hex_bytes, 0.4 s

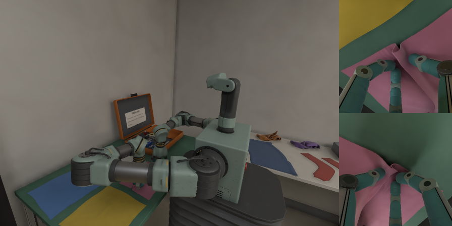R -40 606 844, 0 100 0, 85 0 -52, 16, tips 0 -28 147, 8 5 146, -9 5 147. L -137 607 682, 0 100 -1, -85 0 52, 18, tips 0 33 147, 8 -5 147, -9 -4 147. Base. Camera 622, 1 28 96, 100 -4 0

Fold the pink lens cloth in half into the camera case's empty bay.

800800800800800800E92800800800800800800800800800800800800800800800E87800791806800800800800800800800800800
